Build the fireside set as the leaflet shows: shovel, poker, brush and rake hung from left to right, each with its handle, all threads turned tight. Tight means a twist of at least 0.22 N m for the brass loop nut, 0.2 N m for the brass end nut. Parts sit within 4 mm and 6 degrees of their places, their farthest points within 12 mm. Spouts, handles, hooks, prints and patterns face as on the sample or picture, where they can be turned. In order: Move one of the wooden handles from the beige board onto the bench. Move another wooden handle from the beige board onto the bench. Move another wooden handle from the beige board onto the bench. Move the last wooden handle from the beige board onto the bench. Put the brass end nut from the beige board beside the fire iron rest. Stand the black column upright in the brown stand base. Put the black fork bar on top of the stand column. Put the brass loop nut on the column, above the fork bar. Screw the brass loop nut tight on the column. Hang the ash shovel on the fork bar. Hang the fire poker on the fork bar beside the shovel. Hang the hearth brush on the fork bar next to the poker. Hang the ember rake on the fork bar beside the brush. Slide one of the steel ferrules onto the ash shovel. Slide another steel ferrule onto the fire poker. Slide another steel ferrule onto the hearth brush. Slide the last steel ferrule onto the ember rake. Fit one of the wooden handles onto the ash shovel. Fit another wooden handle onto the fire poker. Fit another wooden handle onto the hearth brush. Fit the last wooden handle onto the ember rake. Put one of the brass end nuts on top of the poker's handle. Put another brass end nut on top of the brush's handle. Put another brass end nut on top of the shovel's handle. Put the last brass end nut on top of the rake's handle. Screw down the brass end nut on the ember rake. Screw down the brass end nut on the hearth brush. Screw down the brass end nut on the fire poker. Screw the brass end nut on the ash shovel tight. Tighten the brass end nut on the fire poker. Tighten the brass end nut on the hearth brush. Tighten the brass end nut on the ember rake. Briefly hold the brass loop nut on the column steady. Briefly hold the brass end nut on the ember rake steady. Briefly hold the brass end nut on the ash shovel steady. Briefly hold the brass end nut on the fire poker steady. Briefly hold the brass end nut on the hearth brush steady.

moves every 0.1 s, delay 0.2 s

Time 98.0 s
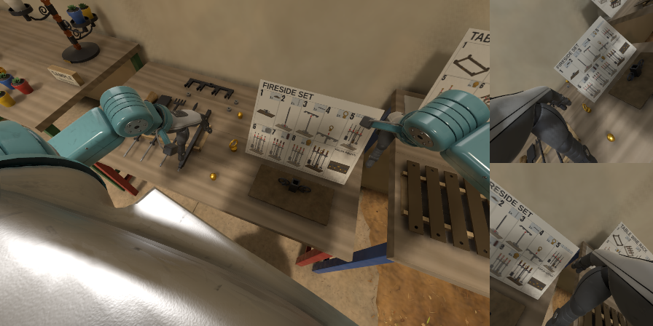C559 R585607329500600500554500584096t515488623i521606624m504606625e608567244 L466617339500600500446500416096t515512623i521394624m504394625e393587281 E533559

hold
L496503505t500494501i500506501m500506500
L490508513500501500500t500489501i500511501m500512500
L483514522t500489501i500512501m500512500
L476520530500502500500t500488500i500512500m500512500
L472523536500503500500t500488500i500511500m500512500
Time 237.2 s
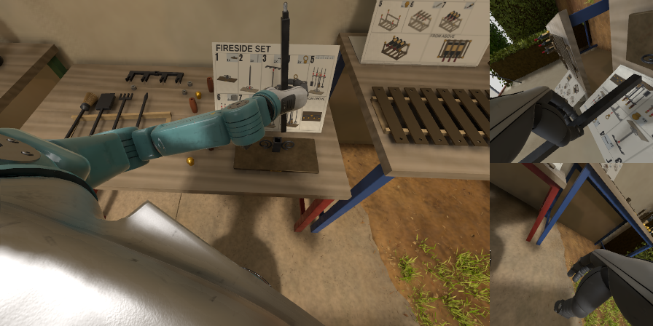C559 R588675177500600499554501584050t515514625i521580625m504579625e555564129 L527590362501529596400505500009t517466624i522441625m504442625e434593316 E533559

L502517497
L499509500
L500502500500500500500
hold
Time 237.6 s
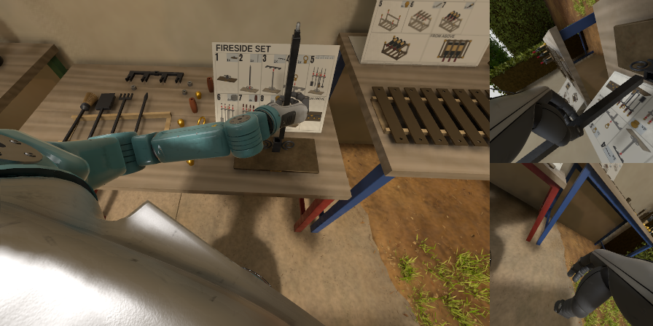C559 R588675177500600499554501584050t515514625i521580625m504579625e555564129 L530596359506526596400500506010t517466624i522441625m504442625e432594314 E533559

hold
hold
hold
L500498499t499472487
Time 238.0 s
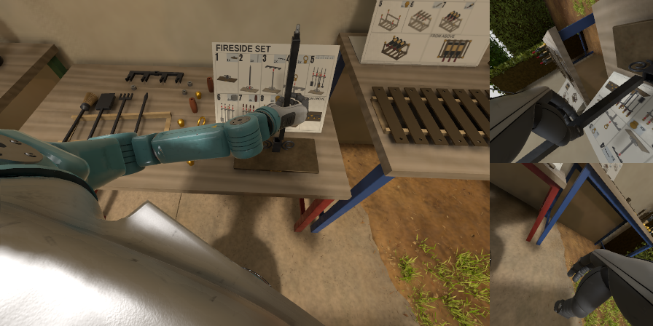C559 R588675177500600499554501584050t515514625i521580625m504579625e555564129 L529597359506526596400500506010t517466624i522441625m504442625e432595314 E533559

hold
hold
L500500500502499502500
L500502499503499503500
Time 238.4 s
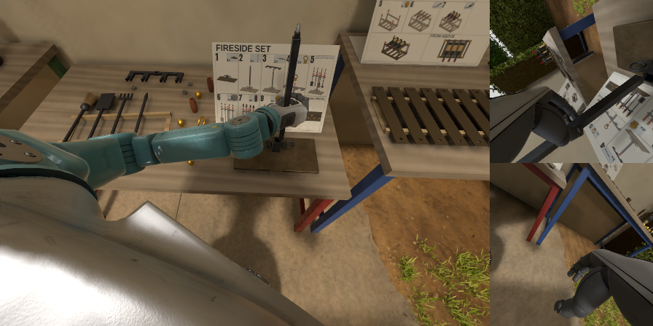C559 R588675177500600500554501584050t515514625i521580625m504579625e555564129 L530597359506526596400500506010t516466624i522441625m504442625e432595314 E533559

L500503499503499503500
L499503498503500503500
L499501499
hold
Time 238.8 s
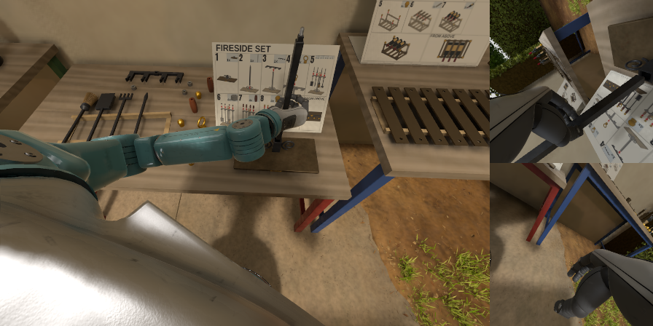C559 R588675177500600499554501584050t515514625i521580625m504579625e555564129 L529598359504523597400496505010t516466624i522441625m504441625e433595313 E533559

hold
L500499500499500499500
hold
L500499500
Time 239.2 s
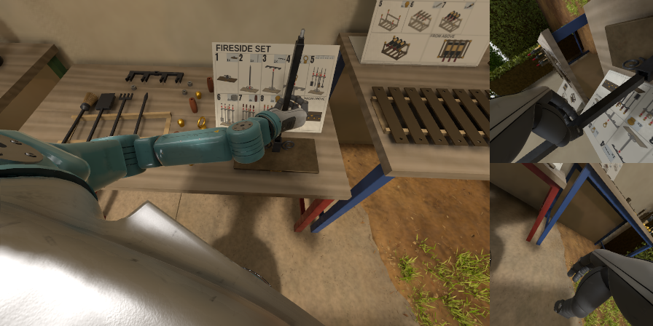C559 R588675177500600499554501584050t515514625i521580625m504579625e555564129 L529598359504522598400495505010t516466624i522441625m504441625e433595313 E533559

hold
hold
L501503499499501500500
L501508499
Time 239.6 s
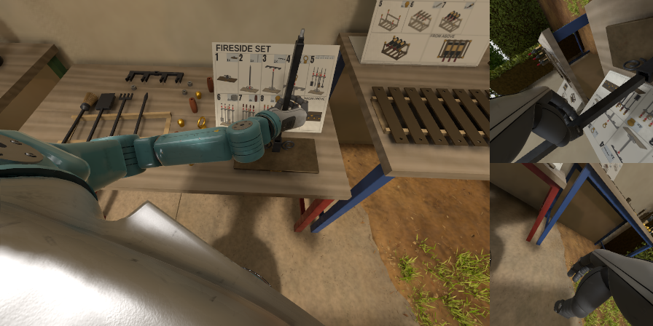C559 R588675177500600499554501584050t515514625i521580625m504579625e555564129 L529598359504523597400496505010t516466624i522441625m504441625e433595313 E533559

L500510500500501499500t498472487
L500507500
L499504499500500500500
hold
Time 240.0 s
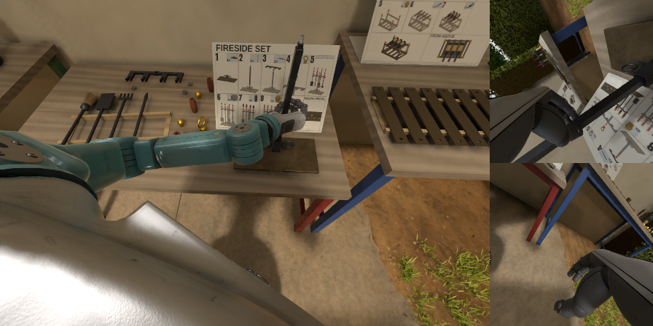C559 R588675177500600500554501584050t515514625i521580625m504579625e555564129 L530601359506523597400497507010t516466624i522441625m504441625e432596312 E533559

hold
L500502500
L500502500t501468485i498521491m501512495
L500505500t502465482i498523489m501513494e499499502
L500509500t502464482i500524489
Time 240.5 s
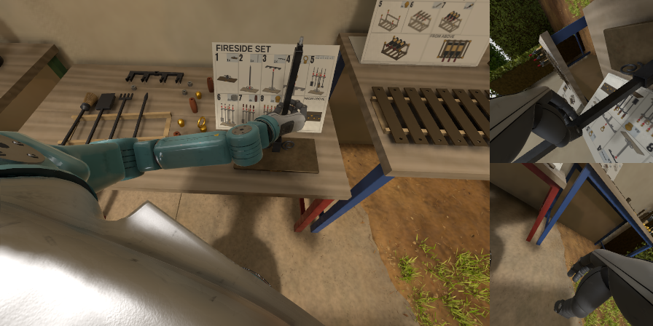C559 R588675177500600500554501584050t515514625i521580625m504579625e555564130 L530602359506523597400497507010t515466624i521441625m503441625e432596312 E533559

L500511500
L499512500i499524488m502514493
L499510500
hold
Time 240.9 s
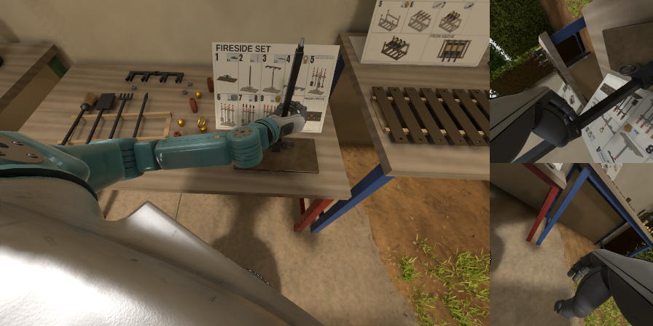C559 R588675177500600500554501584050t515514625i521580625m504579625e555564130 L530604359506522597400497507009t513466623i521441625m503441625e432596312 E533559

Lt505464481m500513493
hold
L499506501
L499511500
L499517500
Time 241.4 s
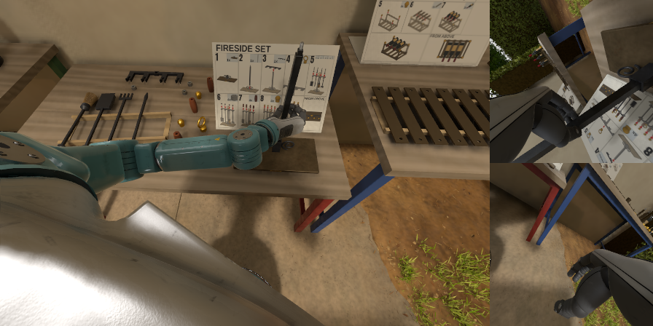C559 R588675177500600500554501584050t515514625i521580625m504579625e555564130 L530605359506523597400498507009t513466623i522441625m506441625e432597311 E533559

L498520500
L498521500
L499521500t506464481m499513494
L499521500
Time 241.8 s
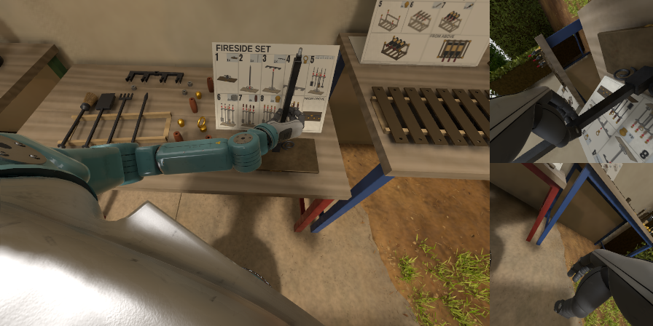C559 R588675177500600500554501584050t515514625i521580625m504579625e555564130 L530609359506522597400498507009t513466623i522441625m506441625e431598310 E533559

L499521500
L499519500
L499513500
hold
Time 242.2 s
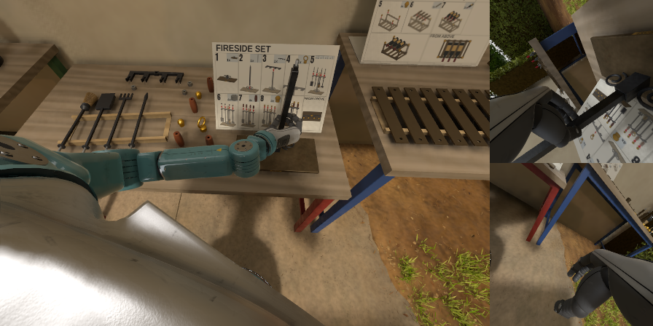C559 R588675177500600500554501584050t515514625i521580625m504579625e555564130 L530615359506522597400498507009t513466623i522441625m504441625e432600307 E533559

L499511500
hold
hold
L499506500
L499503500t507472488i498518492m501510495
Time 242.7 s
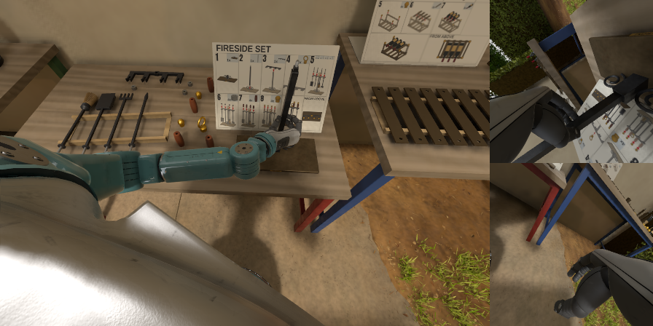C559 R588675177500600500554500584050t515514625i521580625m504579625e555564130 L530616360506522597400498507009t510466623i522441625m504441625e432600307 E533559

L499500500t502490497i499506498m500504499
L499498500t500501500i501500500m500499500
L499497500t500501500i501499500m500499500
Lt499501500i501499500m500498500
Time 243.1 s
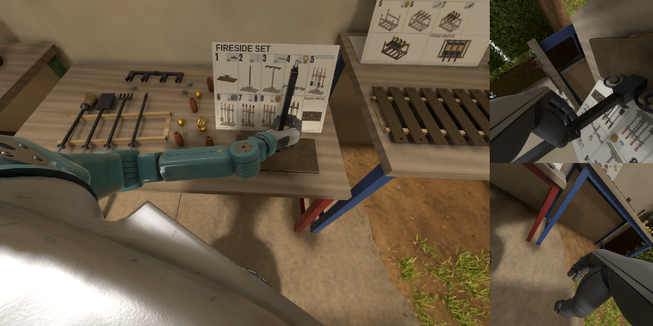C559 R588674177500600500554501584050t515514625i521580625m504579625e555564129 L530616359506523597400497507011t511467623i520440625m504440625e431600307 E533559

Lt499502500i500499500m500498500
Lt500506500i500495500m500495500
Lt502511500i500488499m500490499
Lt504511501i500487500m500489500
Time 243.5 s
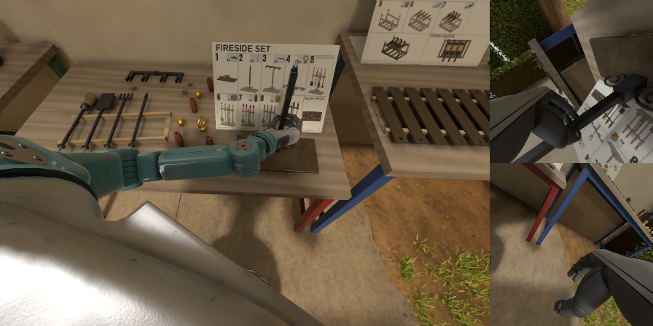C559 R588674177500600500554501584050t515514625i521580625m504579625e555564129 L529615359506523597400497507016t510469624i522438625m504437625e431600307 E533559

Li500492500
hold
Lt501501500
hold
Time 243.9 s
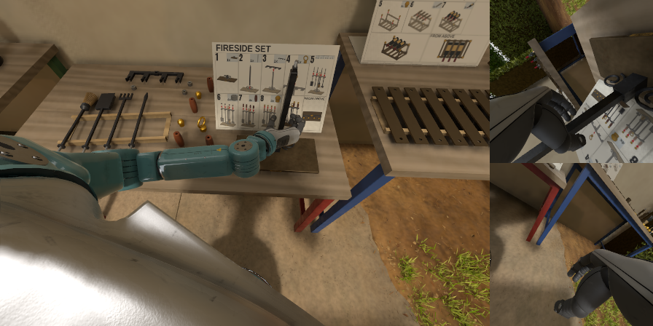C559 R588675177500600500554501584050t515514625i521580625m504579625e555564129 L529615359506523597400497507040t514481624i522425625m504426625e431600307 E533559

L501501500t501500500
hold
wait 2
L499500492
L499501483
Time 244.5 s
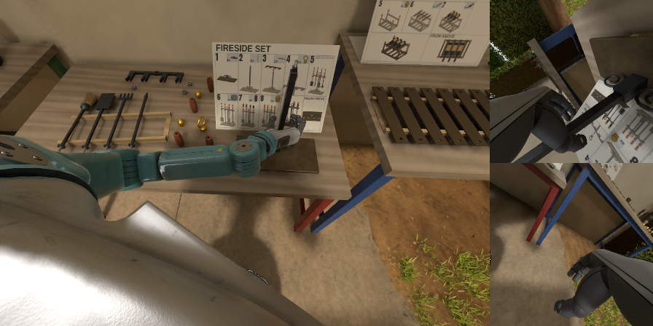C559 R588675177500600500554501584050t515514625i521580625m504579625e555564129 L530615359506523597400497507040t515481624i522425625m504426625e432600307 E533559

L498501473
L498500470
L498500474e498505491
L499500481
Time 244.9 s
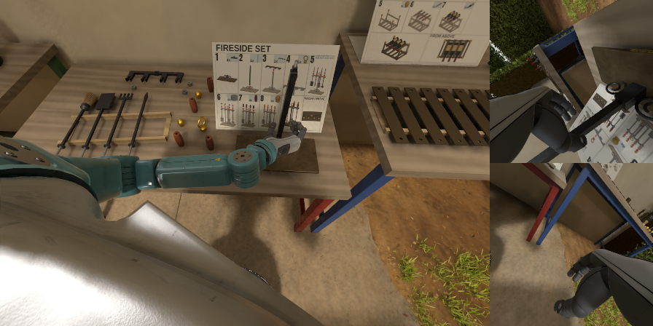C559 R588675177500600500554501584050t515514625i521580625m504579625e555564129 L529616351506523597400497507040t515481624i522425625m504426625e431601304 E533559

L500500490
hold
hold
hold
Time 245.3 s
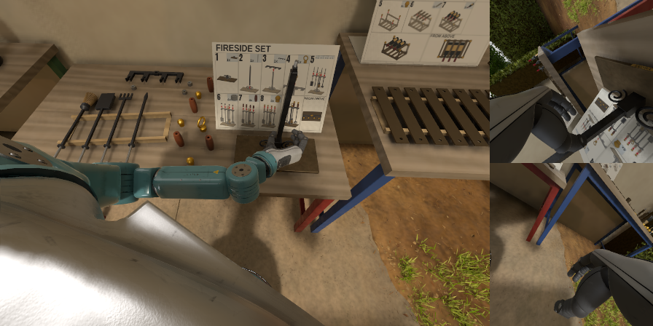C559 R588674177500600500554501584050t515514625i521580625m504579625e555564129 L529615344506523597400497507040t515481624i522425625m504426625e430603301 E533559

Lt500501500i499499501m501501500
Lt500507501i498491502m501510495
Lt500518501i496480501m501522479
Lt500526499i495475498m501528461
Lt500524498i496479497m502518457
Lm501507473
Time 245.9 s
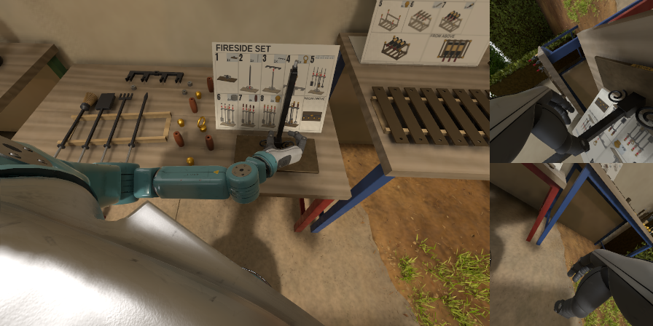C559 R588674177500600500554501584050t515514625i521580625m504579625e555564129 L529615344506523597400497507050t515493626i519410627m505444611e430603301 E533559

hold
Lm500500497
Lm500500498
hold
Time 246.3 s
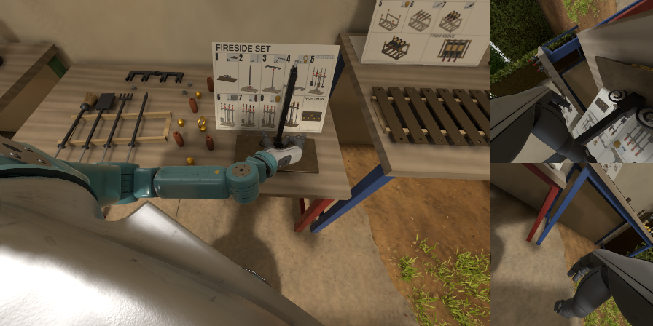C559 R588674177500600500554501584050t515514625i521580625m504579625e555564129 L529615344506523597400497507071t515512623i516396624m506456576e430603301 E533559

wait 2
L491501504498497498500t500491501i499505501
L482501509496494495500t500485501i499511501
L473501513494490493500t500486499i499512500
L468501516493488491500t500488493i500508498
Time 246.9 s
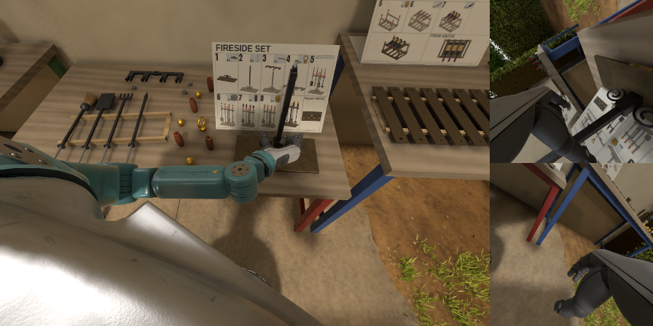C559 R588674177500600500554501584050t515514625i521580625m504579625e554564129 L526616345503525597400499504063t515507624i515400626m506456574e429603301 E533559

L464503518492487490500t500488486i500508490
L463503518492487490500t501489485i501512483
L462502519492486490500t501491489i501511485e479491496
L463502519492486490500i502510492
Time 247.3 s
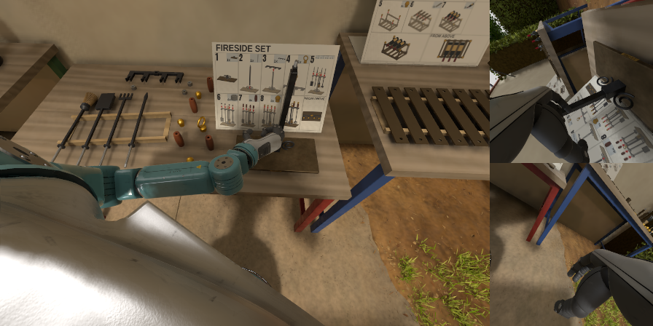C559 R588674177500600500554501584050t515514625i521580625m504579625e555564129 L512617352491536593402511486037t515488614i515415620m506456574e422602298 E533559

L463502519491486490500t500497498i500503498
L463502518491487490500t500496499i500504499
L462502519492487490500t500497500i500502499
L462502519492486490500t500493499i501507498m500500497
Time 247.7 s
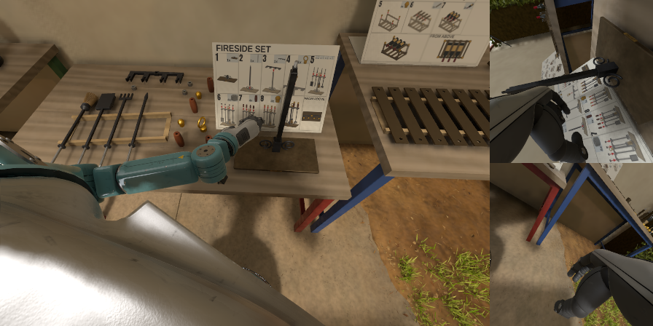C559 R588675177500600500554501584050t515514625i521580625m504579625e555564130 L496619360480549585409523465025t516481607i516426608m506456574e413598296 E533559

L462502519492486491500t500498500i500501500m500501500e484488501
L463501519492486491500t501498499i501504499m500500499
L463502519492487491500t501502500i500498501m500500502
L465502518493488491500
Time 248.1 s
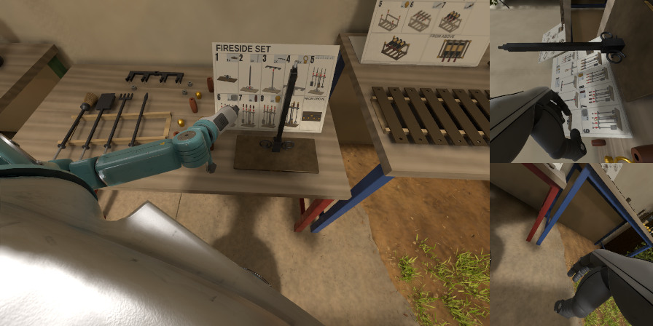C559 R588675177500600500554501584050t515514625i521580625m504579625e555564130 L479620367472562573422529445017t516476606i517430607m506457573e405593295 E533559

L472501514494490493500m500500501
L481501510496493495500
L490501505498496497500
hold
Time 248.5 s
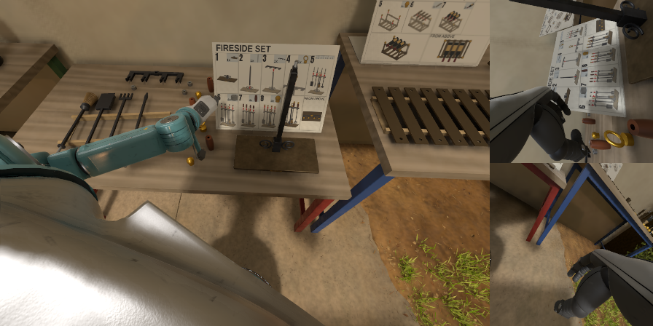C559 R588675177500600500554501584050t515514625i521580625m504579625e555564129 L466621374470573562435532431020t517478606i517429608m506457574e399588295 E533559

hold
hold
B501503499
B501510495
B501521491
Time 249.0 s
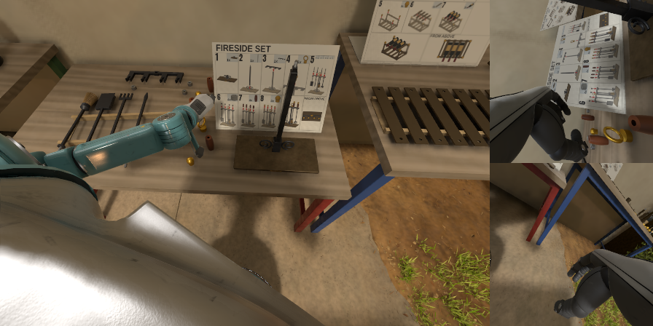C559 R588675177500600500554501584050t515514625i521580625m504579625e555564130 L464621374470574560438532429020t517478606i517429608m506457574e398588294 E533559

B501532486
B502542482
B503551478
B504557475
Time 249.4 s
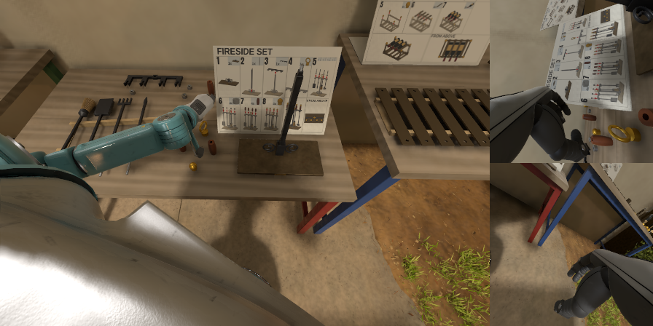C559 R588675177499600500554501584050t515514625i521580625m504579625e557564129 L464621374469574560438532429020t517478606i517429608m506457574e400588293 E533559

B505562472
B505565471
B505566471
B504564472
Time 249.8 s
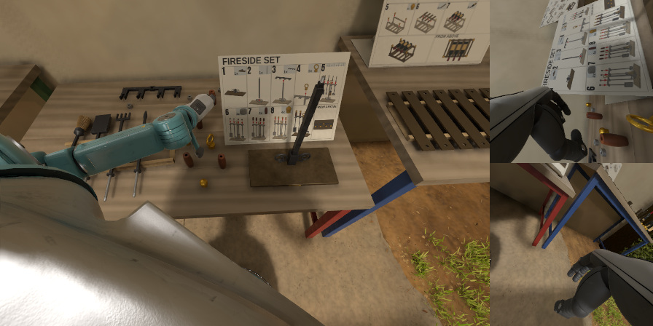C559 R588675177500600500554501584050t515514625i521580625m504579625e558564128 L464621374469574560438532429020t517478606i517429608m506457574e401588292 E533559

B504561473
B504557475
B504551477
B503543481
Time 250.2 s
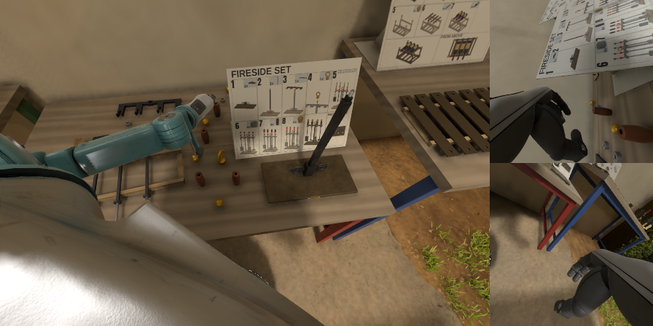C559 R588675177500600500554500584050t515514625i521580625m504579625e558564128 L464621374469574560438532429020t517478606i517429608m506457574e401588292 E533559

B502533485
B501523490
B500512495
hold
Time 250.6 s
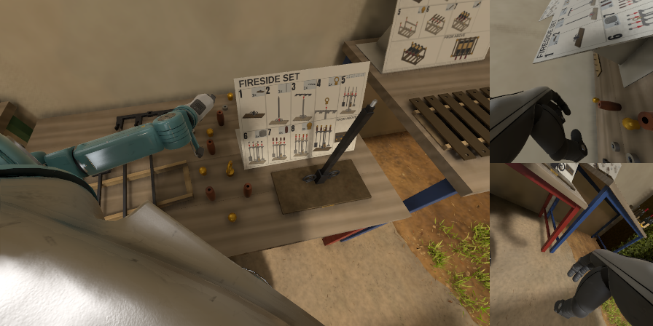C559 R588674177500600499554501584050t515514625i521580625m504579625e556564129 L464621374470574560438532429020t517478606i517429608m506457574e400588293 E533559

hold
hold
hold
hold
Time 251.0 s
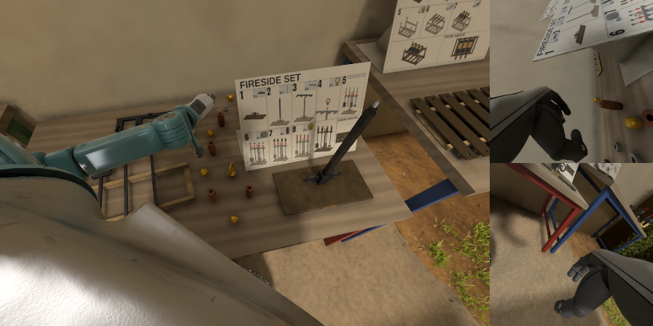C559 R588675177500600500554501584050t515514625i521580625m504579625e554564130 L464621374469574560438532429020t517478606i517429608m506457574e398588295 E533559

hold
L492503504498497498500
L482506509496494495500
L472510515494491493500
L466513518493488491500
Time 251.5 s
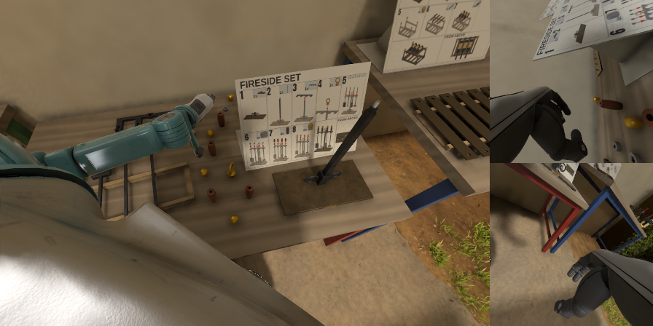C559 R588675177500600500554501584050t515514625i521580625m504579625e555564130 L463621375469575559439532428020t517478606i517429608m506457574e398587294 E533559

L463514519492487490500
L462514519491487490500
L462513520491486490500e495491505
L462513520492486490500e496491506
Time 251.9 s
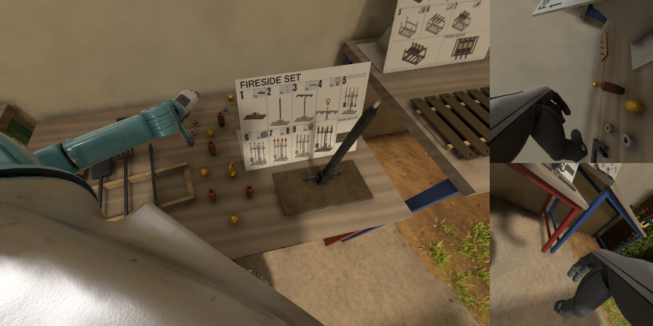C559 R588675177500600500554501584050t515514625i521580625m504579625e555564129 L450627381471584546455531416020t517478606i517429608m506457574e395585294 E533559

L462513520492487490500
L461514520492487491500
L462514520492487491500
L462514520492487490500
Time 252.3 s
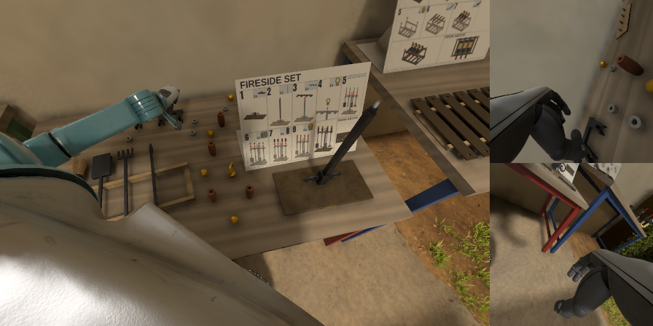C559 R588675177500600500554501584050t515514625i521580625m504579625e555564130 L434633389477593530477525406020t517478606i517429608m506457574e394581296 E533559

L461513520492487490500
L461514519492487490500
L462514519492487491500
L464513518492488492500
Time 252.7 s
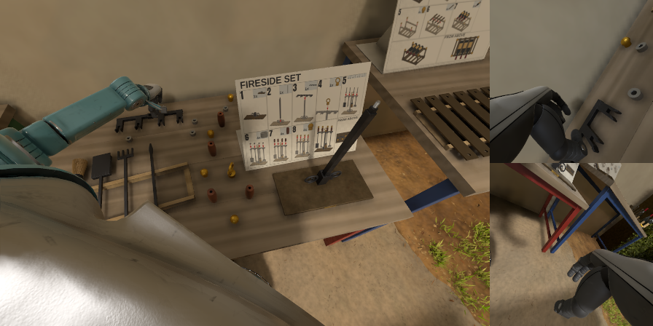C559 R588675177500600500554501584050t515514625i521580625m504579625e555564130 L417639397487598514499514401020t517478606i517429608m506457574e395579301 E533559

L472510514494490493500
L480508509496493495500
L490504504498496498500
L497502501
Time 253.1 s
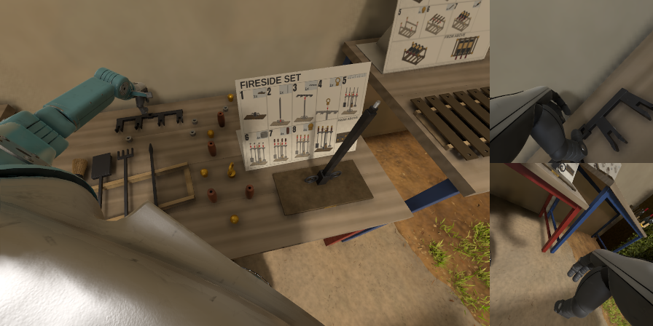C559 R588675177500600500554501584050t515514625i521580625m504579625e555564129 L403645404498600502517502401020t517478606i517429608m506457574e401578309 E533559

hold
hold
L500511500
L500521499
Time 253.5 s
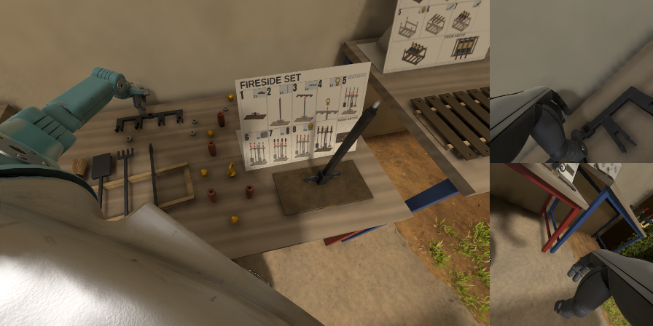C559 R588675177500600500554501584050t515514625i521580625m504579625e555564130 L401646405500600500521500402020t517478606i517429608m506457574e403578311 E533559

L500526499
L500526500
L500523500
L500519500
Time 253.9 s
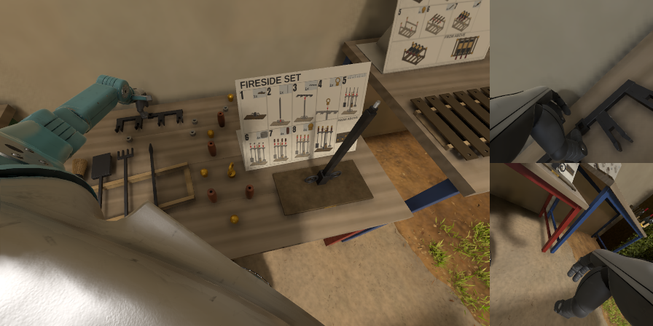C559 R588675177500600500554501584050t515514625i521580625m504579625e555564129 L401653405500600500521500402020t517478606i517429608m506457574e407581313 E533559

L500511500
hold
hold
Lt500498500i500502500
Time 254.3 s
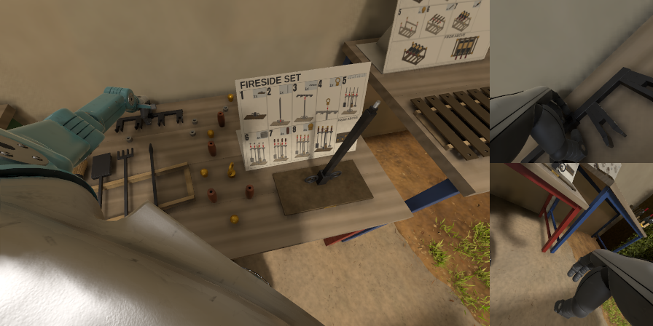C559 R588675177500600500554501584050t515514625i521580625m504579625e555564130 L401661405500600500521500402020t517478606i517429607m506457574e413583316 E533559

Lt500495500i500504500
hold
Li500504500
Lt500498501i500504501
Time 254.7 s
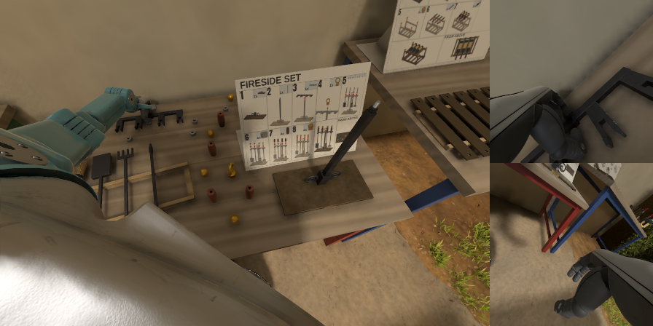C559 R588675177500600500554501584050t515514625i521580625m504579625e555564130 L401661405500600500521500402016t517475606i517432607m506457574e413583316 E533559

Li500504501
Lt500498500i500504501
Lt501497500i500501500
Lt501496500
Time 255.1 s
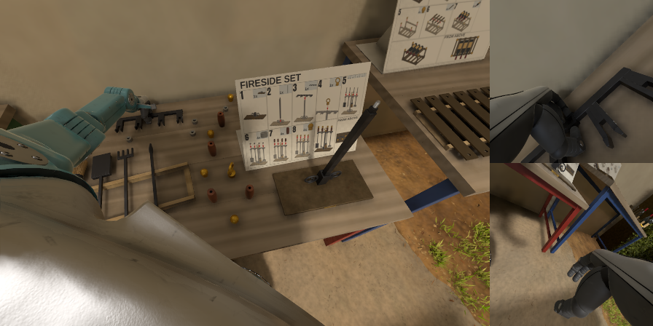C559 R588675177500600500554501584050t515514625i521580625m504579625e555564130 L401660405500600500521500402011t517472607i518436608m506457574e413583316 E533559

Lt500499499i500503499
Lt501493496i502510496m500500497
Lt501487493i503515492
Lt501485492i503516491m500500497
Lt501484492i503517491m500500497
Lm500500497
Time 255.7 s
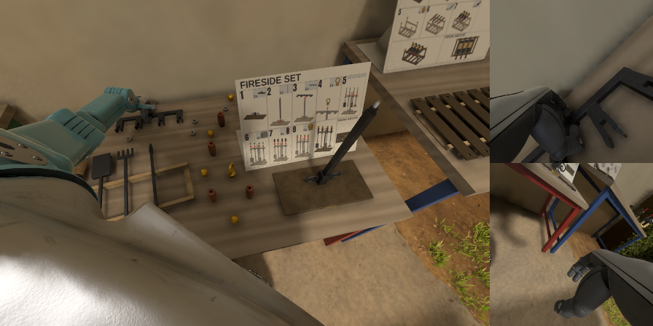C559 R588675177500600500554501584050t515514625i521580625m504579625e555564130 L401661405500600500521500402008t518470606i518437607m506457572e413583316 E533559

Lm500500497
Lm500500497
L501500500
L501496500t500484492m500500497
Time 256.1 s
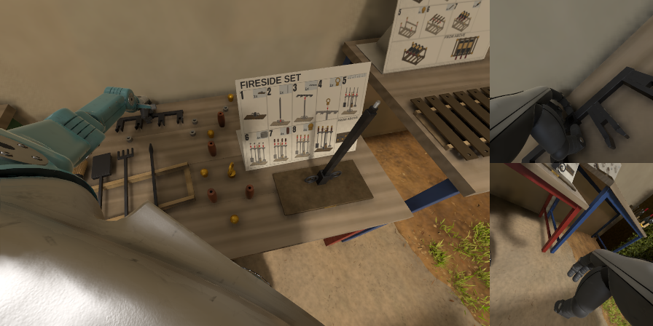C559 R588675177500600500554501584050t515514625i521580625m504579625e555564130 L401661405500600500521500402008t519470606i522437608m506457568e413583316 E533559

L500490500
L500484500
L500480501m500499498
L500479501
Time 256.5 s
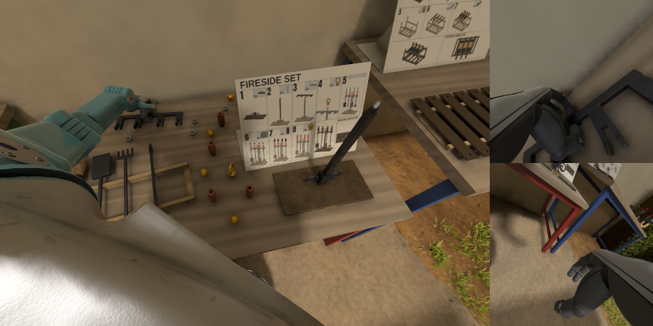C559 R588674177500600499554501584050t515514625i521580625m504579625e555564129 L401659404500600500521500402007t518470607i523438608m506457565e412583314 E533559

L500482501
L500488500
Lt503484491
hold
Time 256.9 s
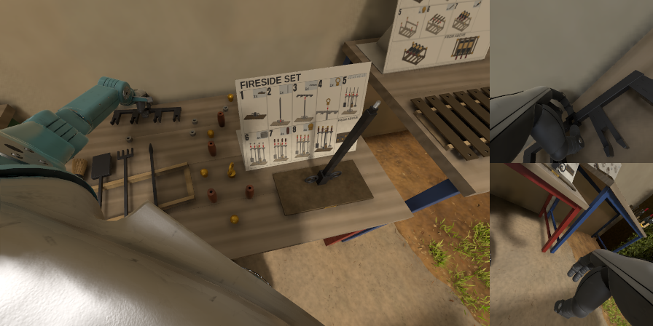C559 R588674177500600499554501584050t515514625i521580625m504579625e555564129 L401652405499600500521500402008t517470607i523438609m506456563e407581312 E533559

hold
L500488500
L502477500
L511467498499499500500
